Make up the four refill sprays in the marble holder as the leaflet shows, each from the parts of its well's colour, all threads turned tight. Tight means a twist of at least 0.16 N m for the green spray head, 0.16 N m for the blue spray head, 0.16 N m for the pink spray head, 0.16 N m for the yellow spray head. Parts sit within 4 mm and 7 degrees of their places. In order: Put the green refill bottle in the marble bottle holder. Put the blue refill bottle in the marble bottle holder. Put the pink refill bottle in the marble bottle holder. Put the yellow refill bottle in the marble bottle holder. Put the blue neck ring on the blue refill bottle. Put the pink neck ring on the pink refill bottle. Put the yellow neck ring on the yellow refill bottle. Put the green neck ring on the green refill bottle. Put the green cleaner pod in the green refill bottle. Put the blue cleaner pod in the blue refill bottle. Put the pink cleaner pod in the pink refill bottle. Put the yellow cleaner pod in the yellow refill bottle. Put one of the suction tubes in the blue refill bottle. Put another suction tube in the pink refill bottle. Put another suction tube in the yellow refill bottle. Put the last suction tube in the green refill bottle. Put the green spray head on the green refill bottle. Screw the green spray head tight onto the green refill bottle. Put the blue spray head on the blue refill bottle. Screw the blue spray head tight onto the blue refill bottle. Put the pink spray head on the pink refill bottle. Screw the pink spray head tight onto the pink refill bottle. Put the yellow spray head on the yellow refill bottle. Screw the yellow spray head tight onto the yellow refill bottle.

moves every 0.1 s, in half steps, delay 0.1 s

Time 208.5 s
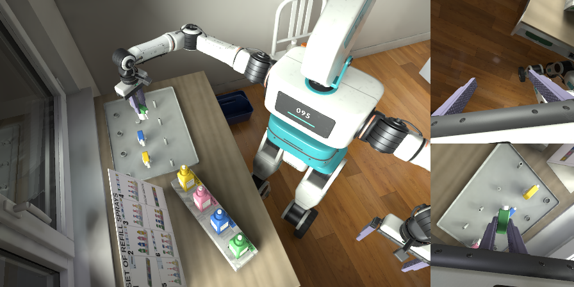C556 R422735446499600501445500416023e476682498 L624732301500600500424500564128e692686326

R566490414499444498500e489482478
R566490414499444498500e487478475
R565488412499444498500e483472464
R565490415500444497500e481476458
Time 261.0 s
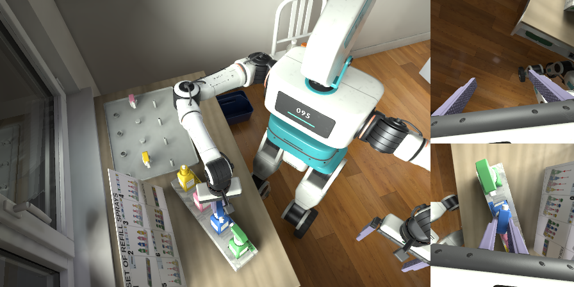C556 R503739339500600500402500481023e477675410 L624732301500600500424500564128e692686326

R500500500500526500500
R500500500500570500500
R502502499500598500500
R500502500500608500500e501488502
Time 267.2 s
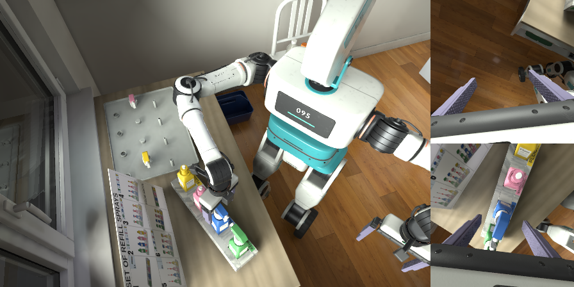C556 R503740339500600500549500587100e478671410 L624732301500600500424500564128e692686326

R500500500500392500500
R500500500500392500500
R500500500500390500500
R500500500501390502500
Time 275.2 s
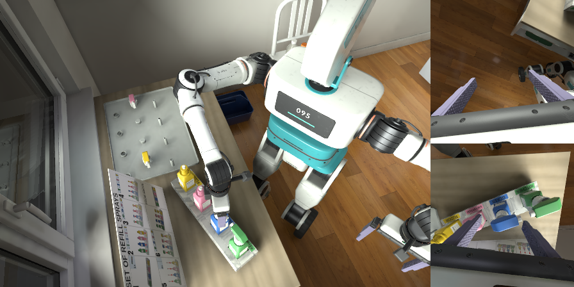C556 R503740339500600500532500405100e480664410 L624732301500600500424500564128e692686326

R500500500500390500500
R500500500498390501500
R500502500500392500500
R500500500500392500500
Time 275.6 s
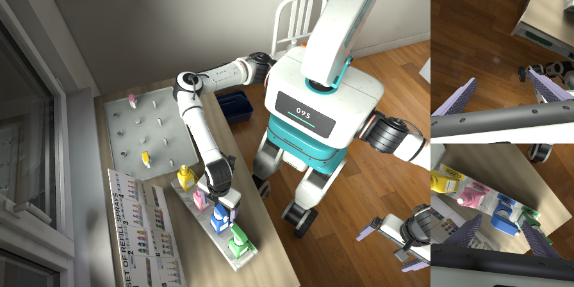C556 R503740339500600500587500451100e479666410 L624732301500600500424500564128e692686326

R500500500500390500500
R500500500500390500500
R500500500500392500500
R500500500500392500500e498504501
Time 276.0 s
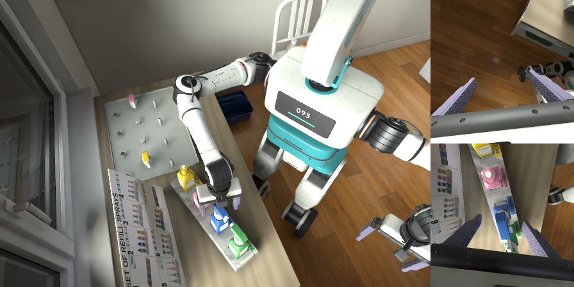C556 R503740339500600500595500532100e478669410 L624732301500600500424500564128e692686326

R500500500500390500500
R500500500500390500500
R500502500500392500500
R500500500500392500500
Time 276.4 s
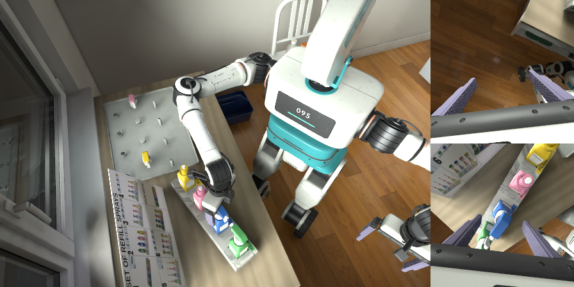C556 R503741339500600500530500595100e478671410 L624732301500600500424500564128e692686326

R500500500500390500500
R500500500500390500500
R500500500501392502500
R500500500501392502500
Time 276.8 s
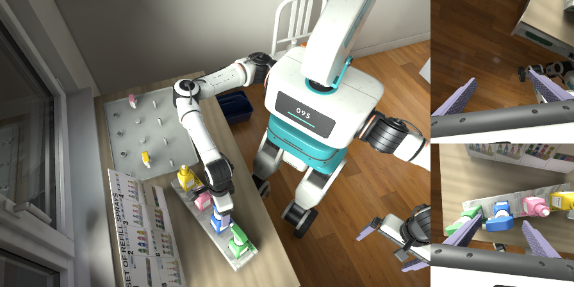C556 R503740339500600500449500586100e477674410 L624732301500600500424500564128e692686326

R500500500500390500500e500500500
R500500500500390500500
R500500500500392500500
R500502500500392500500
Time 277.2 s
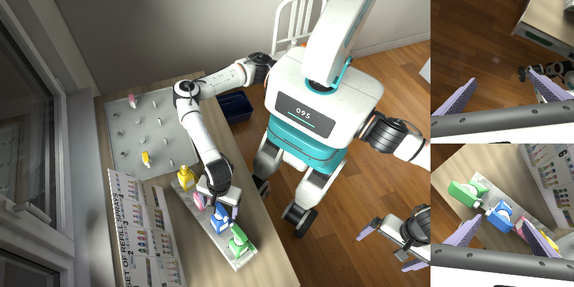C556 R503741339500600500402500520100e477675410 L624732301500600500424500564128e692686326

R500500500500416500500
R500500500501460502500
hold
R500500500500500500500
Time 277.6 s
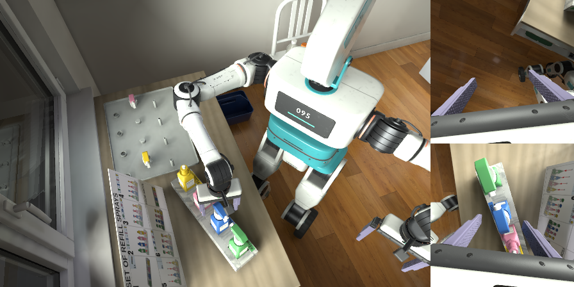C556 R503741339500600500402500481100e477676410 L624732301500600500424500564128e692686326

hold
R500500500500500500460
R500500500500500500460
R500500500500500500460
hold
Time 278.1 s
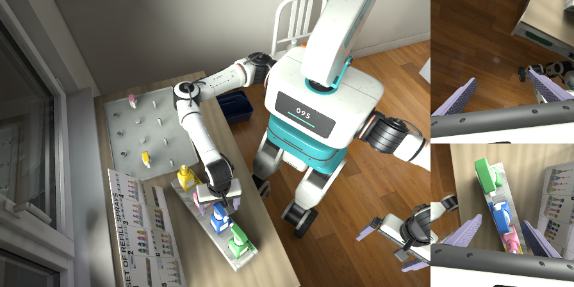C556 R503740339500600500402500481100e477676410 L624732301500600500424500564128e692686326

R500500500500500500460
R500500500500500500460
R500500500500500500460
R500500500500500500460
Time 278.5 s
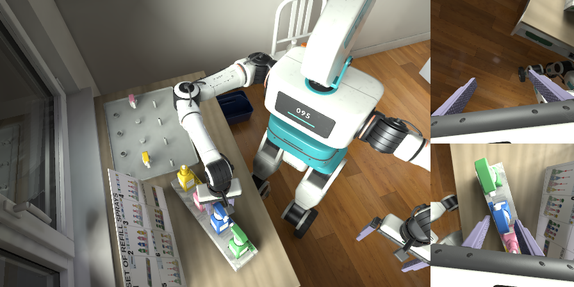C556 R503740339500600500402500481060e477676410 L624732301500600500424500564128e692686326

R500500500500500500460
R500500500500500500469
hold
hold
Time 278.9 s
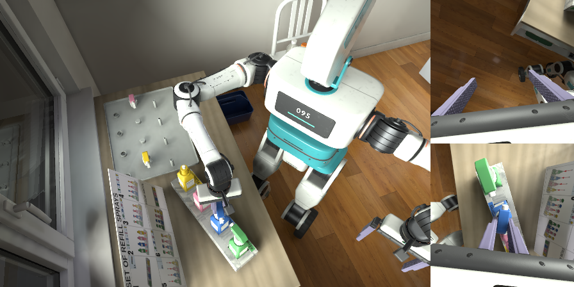C556 R503740339500600500402500481024e477676410 L624732301500600500424500564128e692686326

hold
hold
hold
hold
R500500500500524500500
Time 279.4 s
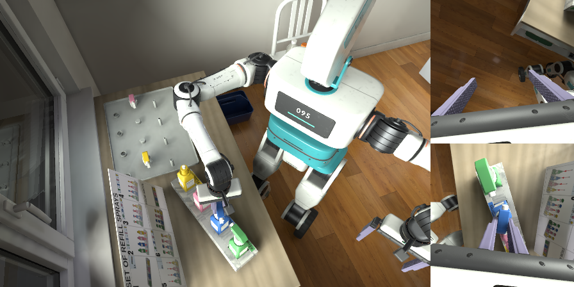C556 R503740339500600500402500481023e477676410 L624732301500600500424500564128e692686326

R500500500500566500500
R500500500500596500500
R500500500500604500500
R500502500500604500500e501488502
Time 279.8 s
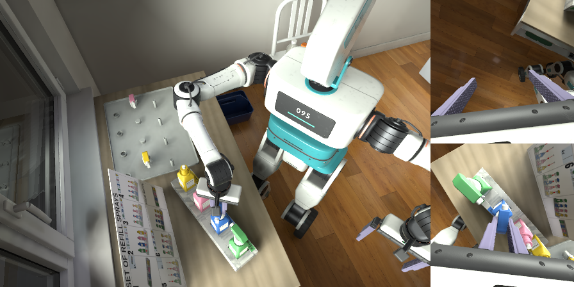C556 R503741339500600500406500534023e477675410 L624732301500600500424500564128e692686326

R500502500500604500500
R500502500500606500500
R500502500500606500500
R500502500500604500500
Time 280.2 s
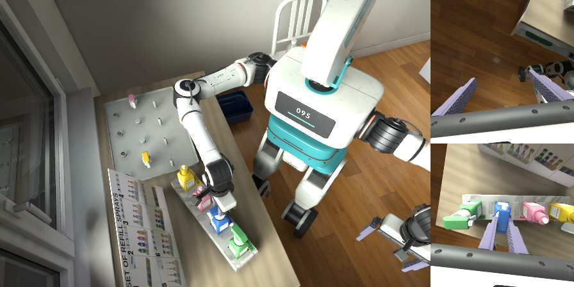C556 R503741339500600500459500591023e477673410 L624732301500600500424500564128e692686326

R500502500500604500500
R500502500500604500500
R500502500500604500500e501488502
R500502500500598500500
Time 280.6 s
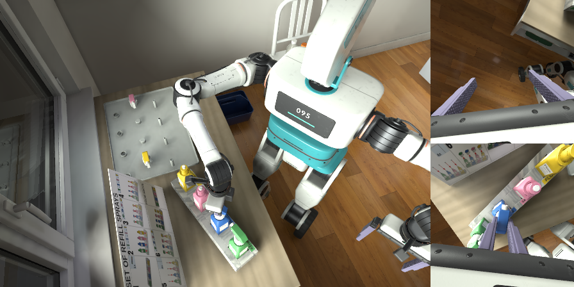C556 R503741339500600500537500593023e478672410 L624732301500600500424500564128e692686326

R500502500500586500500
R500502500500568500500
R500500500500548500500
R500500500500528500500
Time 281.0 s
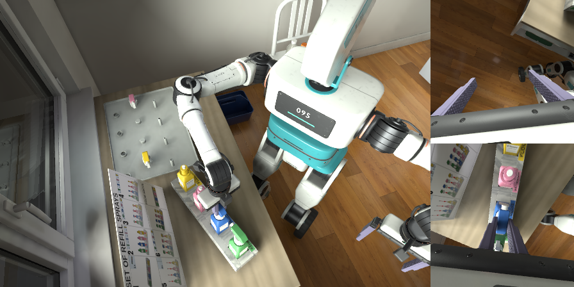C556 R503741339500600500582500558023e478670410 L624732301500600500424500564128e692686326

R500500500500514500500
hold
hold
hold
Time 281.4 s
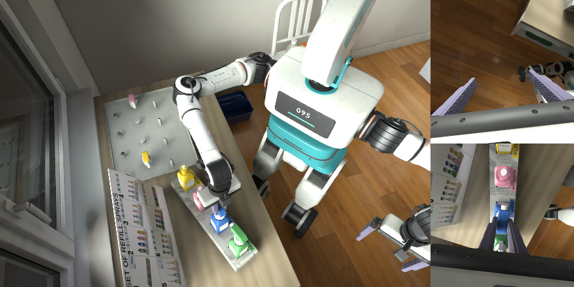C556 R503741339500600499586501551023e478670410 L624732301500600500424500564128e692686326

hold
R500500500502490499500
R500500500502478499500
R500500500502480499500
hold
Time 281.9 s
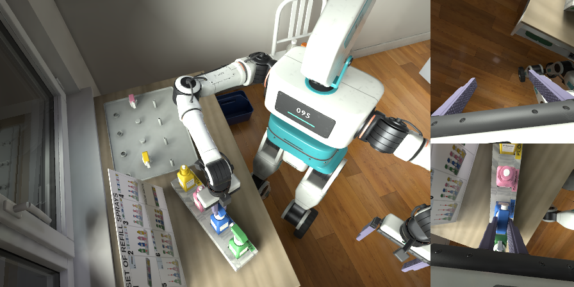C556 R502741339500600500582500557023e478670410 L624732301500600500424500564128e692686326

R503502500
R503502500500500500500
hold
hold
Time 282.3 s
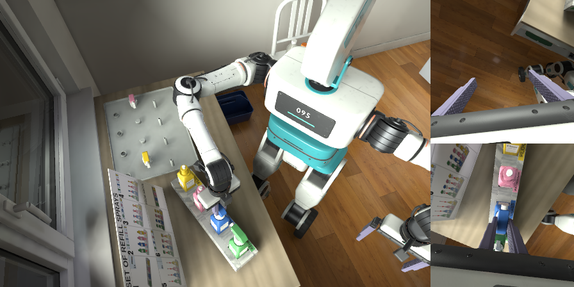C556 R503741339499600500580501560023e478670410 L624732301500600500424500564128e692686326

R500502500502500499540
R500502500502500499540
R500502500500500500540
R501502502500500500540
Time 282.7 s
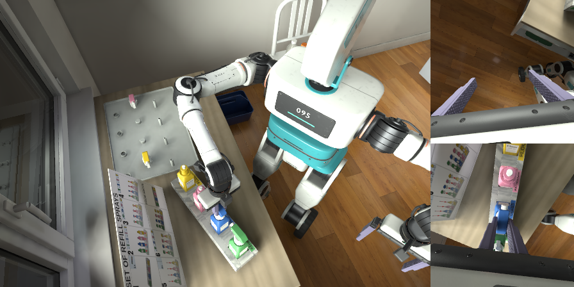C556 R503741339499600500580501560023e478670410 L624732301500600500424500564128e692686326

R500502500500500497540
R500500500500500497535
R500498500500500500500
hold
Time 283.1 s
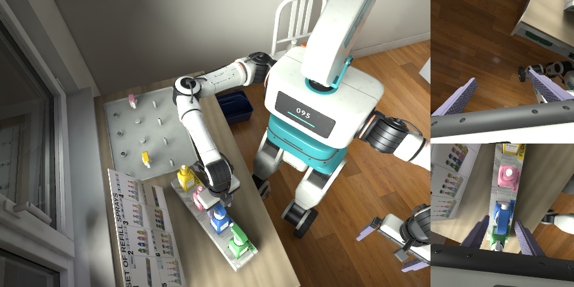C556 R503741339500600500580500560063e478671410 L624732301500600500424500564128e692686326

hold
hold
R500488500
R500460500
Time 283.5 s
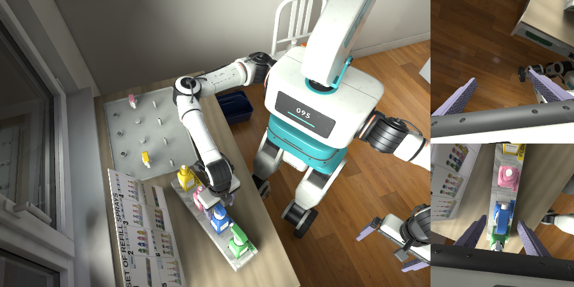C556 R503741339500600500580500560077e478670410 L624732301500600500424500564128e692686326

R503438516
R510434546
R516442575
R521456594e472468570
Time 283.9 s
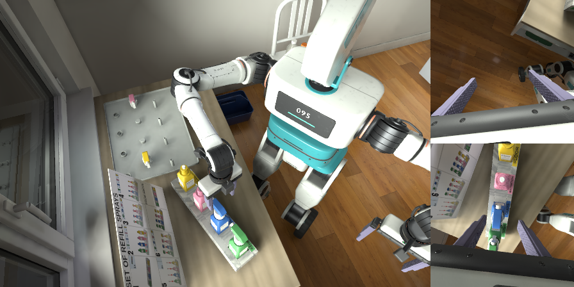C556 R504728346500600500580500560077e477665414 L624732301500600500424500564128e692686326

R521468594
R518478581
R512486555
R506494526
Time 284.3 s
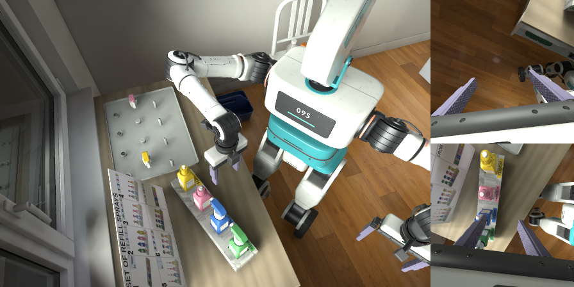C556 R509721365499600499580501560077e471659430 L624732301500600500424500564128e692686326

hold
hold
hold
B500500502
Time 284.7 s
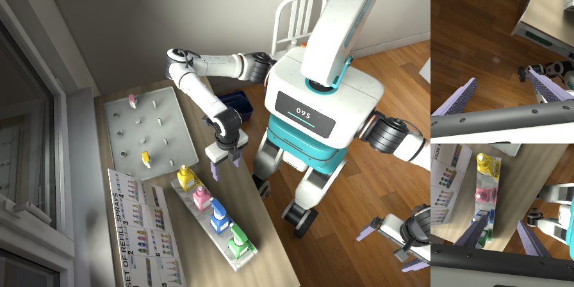C556 R509721366500600500580500560077e471659430 L624732301500600500424500564128e692686326

B500500507
B500500516
B500500526
R502500499 B500500535
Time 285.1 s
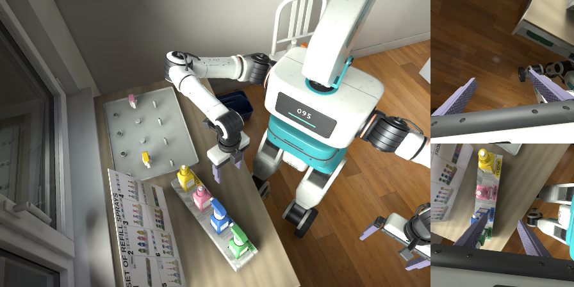C556 R511721363500600500578500563077e471659428 L629732302500600500421500562128e694686329

B500500542
L503500500 B500500550
B500500557
R502500499 B500500563
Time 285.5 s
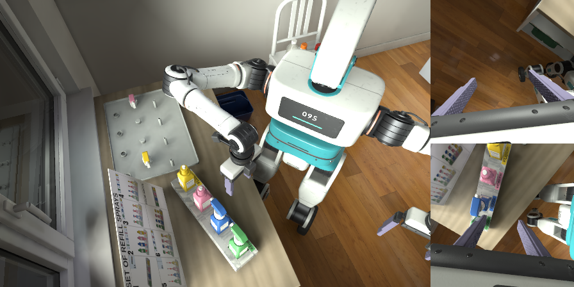C556 R520721352500600500568500573077e471659412 L646732308500600500414500550128e706686342

B500500568
B500500573
B500500577
L501500502 B500500579
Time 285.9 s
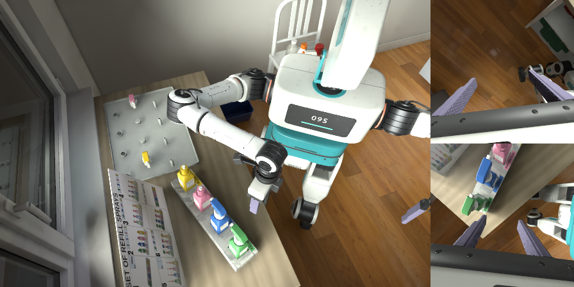C556 R541721336500600500548500588077e479659379 L672732324500600500404500528128e724687375

B500500580
B500500580
B500500579
B500500577
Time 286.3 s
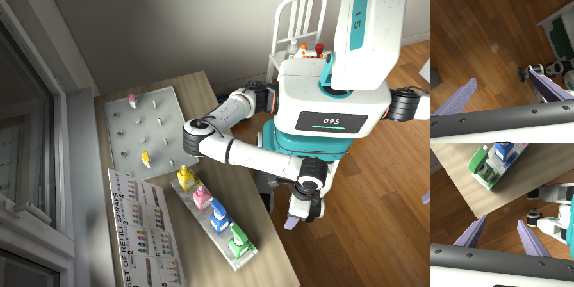C556 R561721327500600500528500596077e490659359 L692732344500600500400500506128e731687400

B500500574
B500500571
B500500566
B500500560
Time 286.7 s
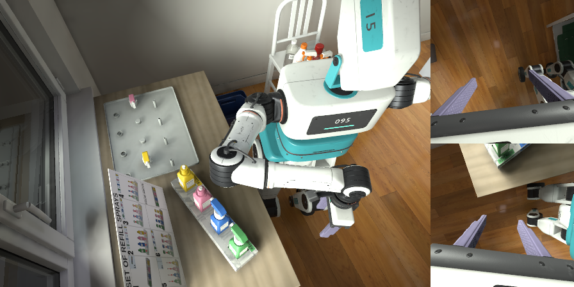C556 R584721322500600500506500600077e508659336 L708732368500600500401500484128e733687432

L499500498 B500500553
B500500546
B500500538
B500500530
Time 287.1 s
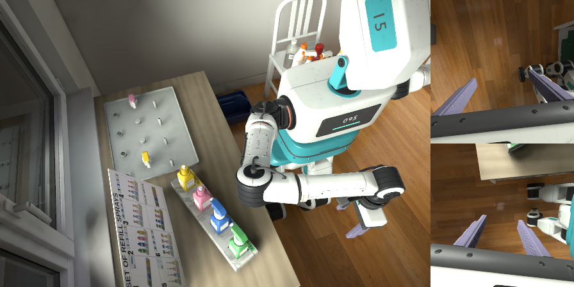C556 R600721321500600500490500600077e524659323 L715732386500600500405500468128e729687455

B500500521
R497500500 L499500498 B500500512
B497500504
B486500500
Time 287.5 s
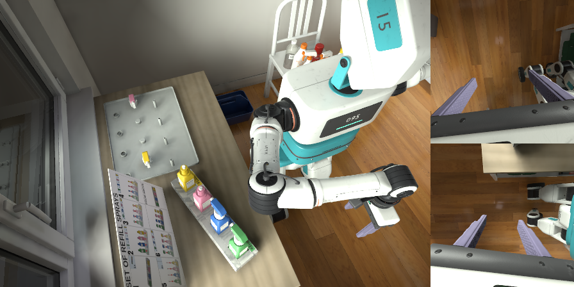C556 R606721322500600500485500599077e531659319 L717732393500600500407500463128e727686465

B471500499
L498498504 B457500500
B451500500
B452500500
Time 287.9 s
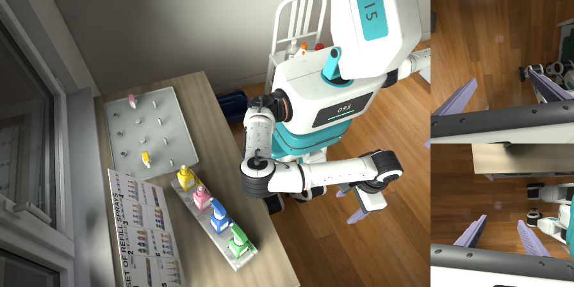C556 R600721335500600500485500599077e527660329 L712732406500600500407500463128e723686474

B461500500
B477500501
B493500499
B501500493
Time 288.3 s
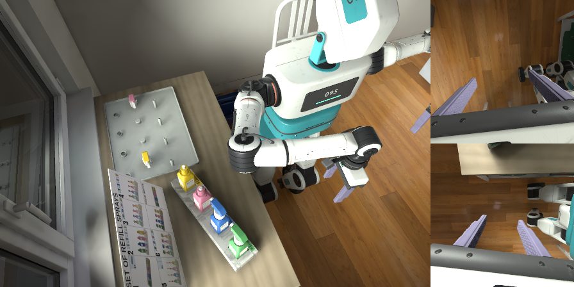C556 R595721349500600500485500599077e520659345 L706732420500600500407500463128e717686491

B502500484
B501500475
B500500466
R499500498 L500500497 B500500458
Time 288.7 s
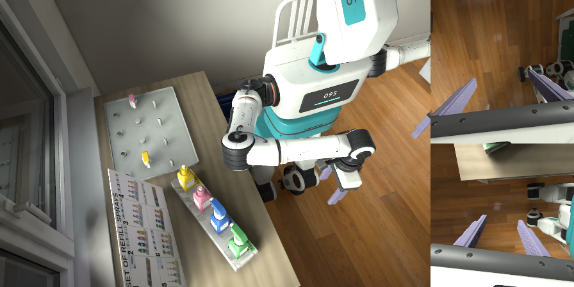C556 R588721347500600500492500600077e513659350 L704732410500600500405500470128e719686480

B500500450
R497500500 B499500443
B499500437
B500500431
